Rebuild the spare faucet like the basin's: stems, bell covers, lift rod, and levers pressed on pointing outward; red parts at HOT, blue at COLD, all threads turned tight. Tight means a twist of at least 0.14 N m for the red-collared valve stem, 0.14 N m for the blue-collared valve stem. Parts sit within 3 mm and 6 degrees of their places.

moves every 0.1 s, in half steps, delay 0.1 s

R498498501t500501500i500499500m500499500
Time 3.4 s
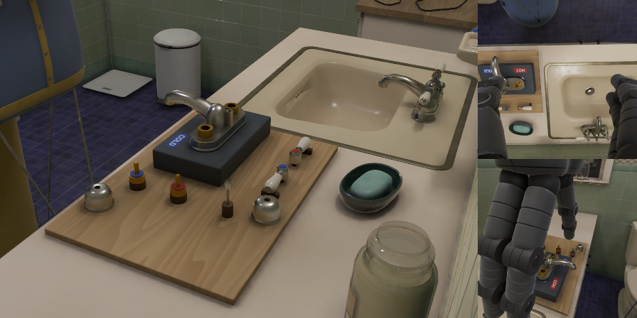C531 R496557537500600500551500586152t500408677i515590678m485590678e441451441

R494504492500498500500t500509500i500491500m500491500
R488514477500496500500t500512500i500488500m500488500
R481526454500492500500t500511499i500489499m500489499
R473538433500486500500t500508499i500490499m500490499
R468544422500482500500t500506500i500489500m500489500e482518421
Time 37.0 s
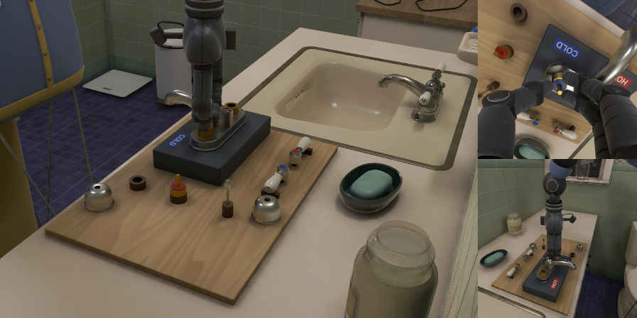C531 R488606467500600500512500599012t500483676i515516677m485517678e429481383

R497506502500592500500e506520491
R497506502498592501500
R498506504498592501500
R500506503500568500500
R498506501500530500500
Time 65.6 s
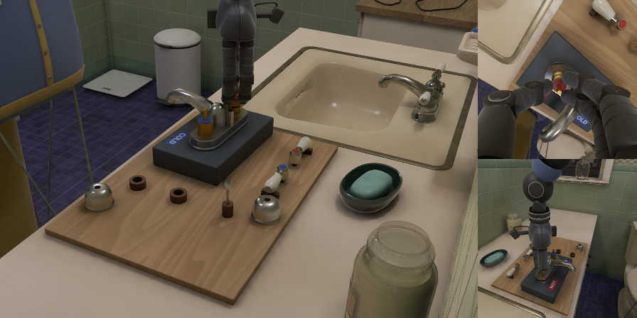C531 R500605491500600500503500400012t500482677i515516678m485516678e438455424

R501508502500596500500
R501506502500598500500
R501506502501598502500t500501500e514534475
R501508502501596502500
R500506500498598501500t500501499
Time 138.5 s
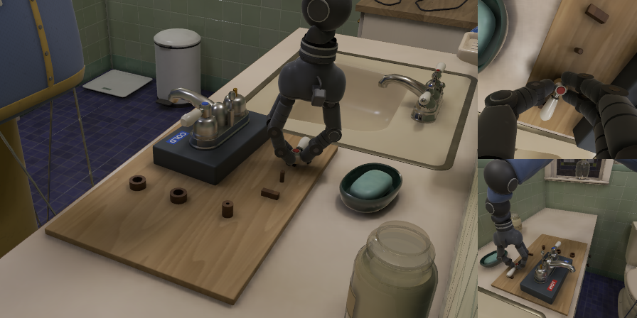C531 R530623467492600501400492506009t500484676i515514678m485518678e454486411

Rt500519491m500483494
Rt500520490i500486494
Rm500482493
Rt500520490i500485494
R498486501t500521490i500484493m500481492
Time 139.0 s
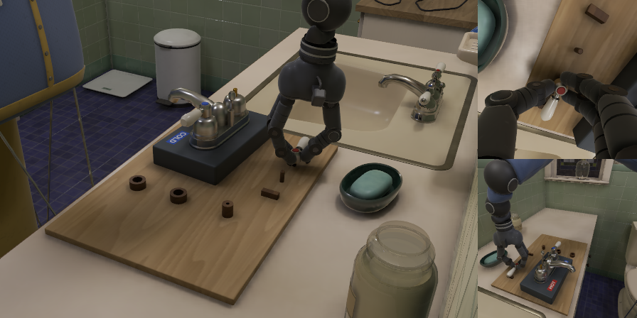C531 R530623467492600501400492506007t500485676i515513677m485517678e454486411

R498464501
R500448503t500522489m500480492
R500446503t500525487i500482492m500478491e486470508
R500458503
R501478504t500526486i500481491m500477490
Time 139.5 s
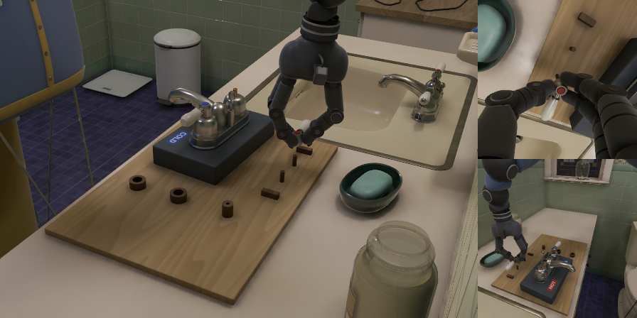C531 R530612467492600501400492506007t500486676i515513677m485517678e451480411

hold
hold
hold
R485484513
R468470528500502500500
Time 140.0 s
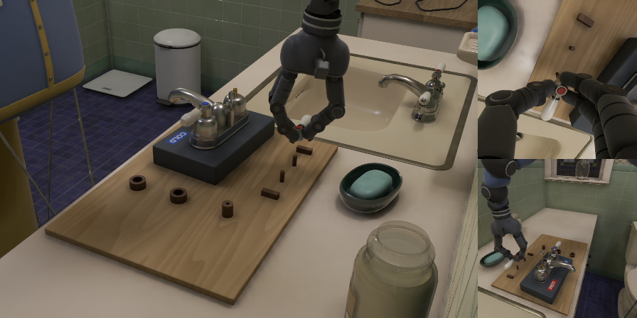C531 R530611467492600501400492506007t500486676i515512677m485517678e451479412

R452452543502504499500
R437442553502506499500
R432436557500508500500e469464495
R432438559501508502500e470462500
R432448562504508502500e475472496
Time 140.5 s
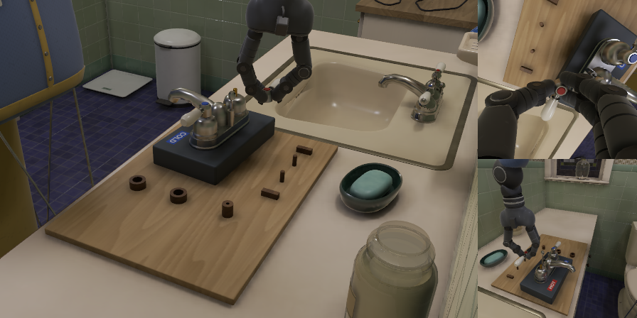C531 R514597480494600501401494511007t500486676i515512677m485517678e443471410

R434466558503506500500e484486492
R457500539501504502500e502508493
R480528520e515524494
R496526508e514520495
R498510504e505510496
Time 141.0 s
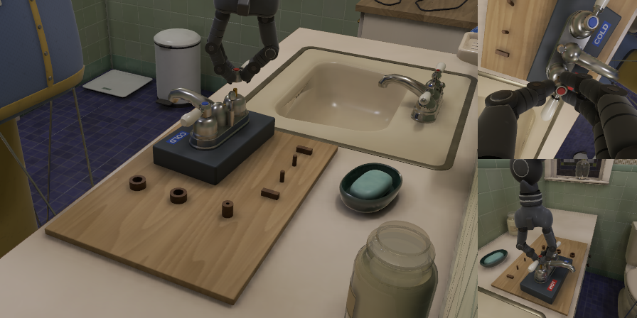C531 R503596490493600503401493515007t500486676i515512677m485517678e441468409

Re500502497
hold
hold
R500506503
R498512501500502500500
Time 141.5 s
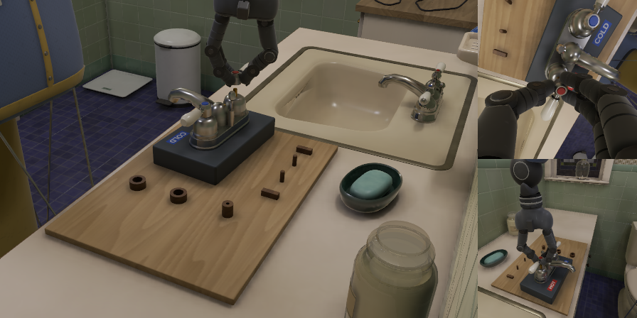C531 R502596490493600503401493515007t500486676i515512677m485517678e441469409

R498512501
R500510503
R498512504
R500512503
R498508501t500525487i500482492m500476489
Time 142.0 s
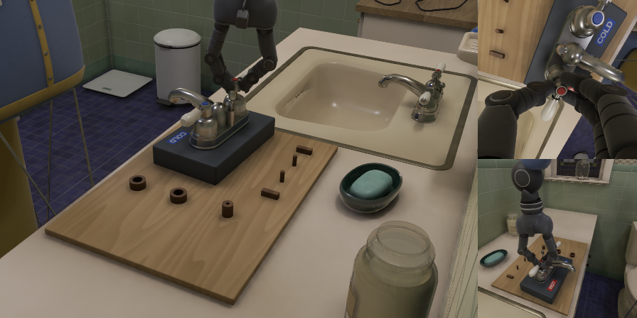C531 R502600490493600503401493515006t500486675i515512677m485517678e443471408

hold
hold
R500504503
R500510503
R498512501
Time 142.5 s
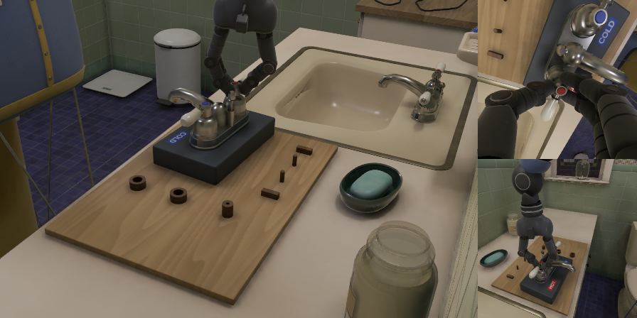C531 R502602490493600503401493515006t500486675i515512677m485517678e443472408

R498516501
R498522501500500500500
R498524501i500482492m500478492
R498524501
hold
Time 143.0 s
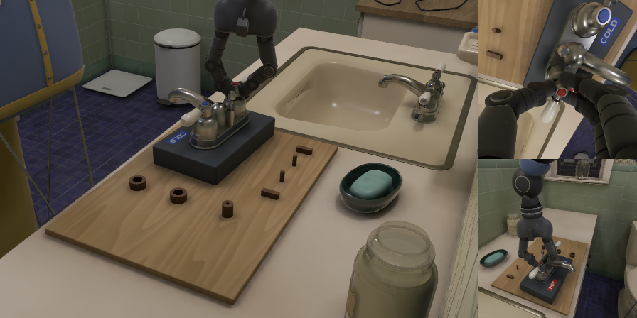C531 R503603490493600504401493515004t500487674i515511676m485517677e444474407

hold
R497512502
R497504502
R497498502
R497492502
R497492502
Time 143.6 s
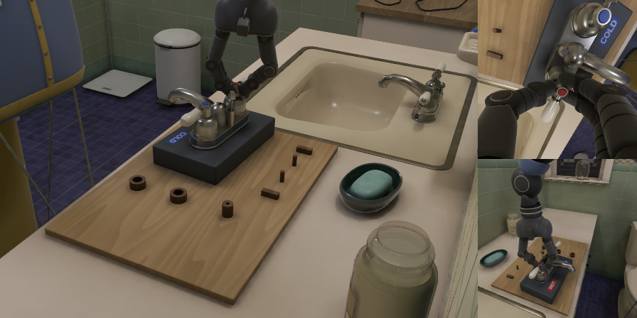C531 R503602490493600504402492515005t500487674i515511676m485518678e444473407

hold
hold
Rt500513494i500491496m500488495
Rt500501500i500501500m500499500
Rt500499500i500501500m500501500
Rt500498500i500502500m500503500
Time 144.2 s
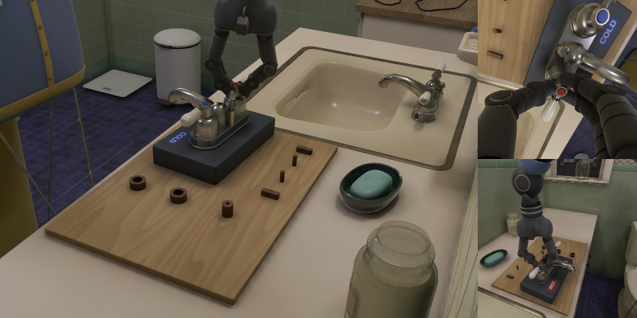C531 R502602490493600504401493516007t500485675i515511677m485518678e444473407

Rt500497499i500503499m500504499
Rt500492500i500511500m500507500
R500496503t500482500i500522500m500516499
Rt500483501i500522501m500514500
Ri500513501m500508500
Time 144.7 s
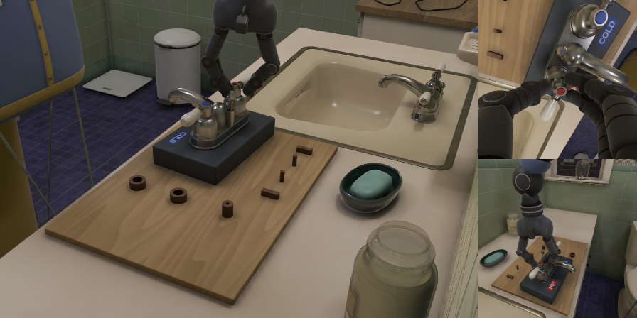C531 R502602490493600504401493515028t500475676i515523677m485528678e443473407

Ri500504501
hold
Rt500499500
R500488503
R500472503e488484501
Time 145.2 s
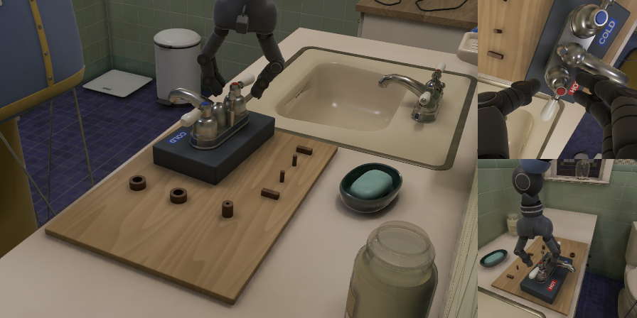C531 R502601490493600504401493515049t500464676i515535678m485536678e443473407

R500454503e481474504
R498440504e477468502
R500426503e472464503
R500414503e468458506
R500420503e469460508
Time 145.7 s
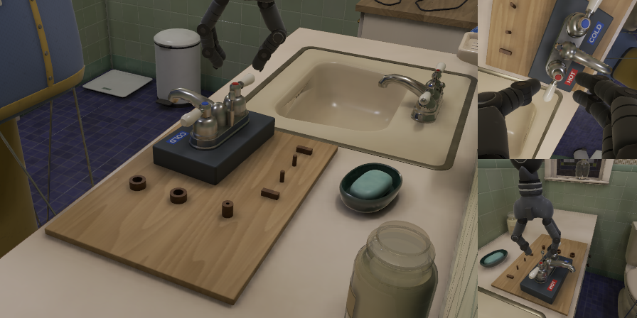C531 R502586490493600504401493515050t500463676i515535678m485536678e437465408

R500438503e476470508
R500462503
hold
R500496503
hold
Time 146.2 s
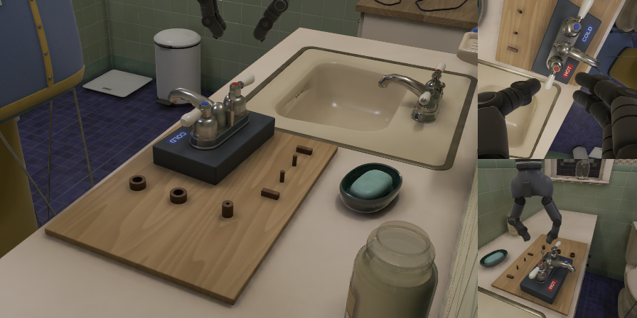C531 R502574490493600504401493515050t500463676i515535678m485536678e432457410

hold
hold
hold
hold
hold
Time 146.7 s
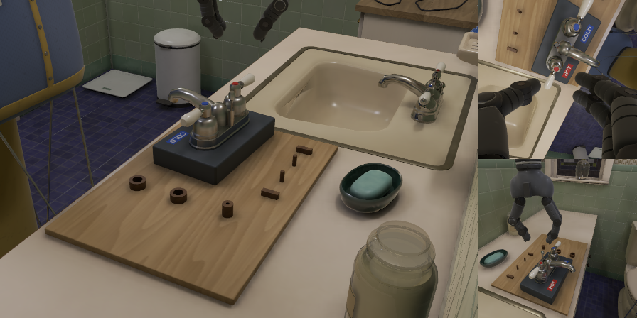C531 R502574490493600504401493515050t500463676i515535678m485536678e432457411

hold
hold
hold
hold
hold
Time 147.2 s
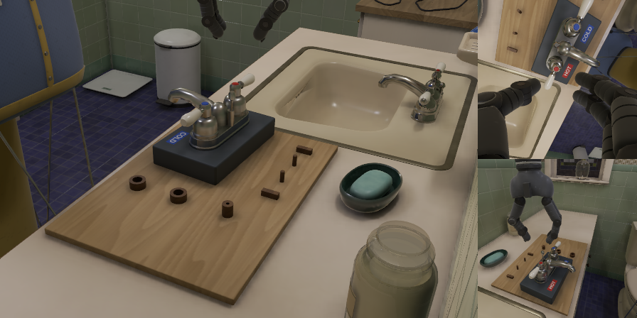C531 R502574490493600504401493515050t500463676i515535678m485536678e432457411

done
